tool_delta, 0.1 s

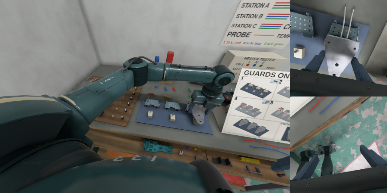R 434 341 36, 0 100 0, 87 0 -49, 110. L 269 390 307, 0 100 2, 99 0 -17, 70. Base. Head 29 43. Camera 451, 0 68 73, 100 0 0

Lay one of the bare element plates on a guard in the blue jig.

R500500500 L500500512500500500488
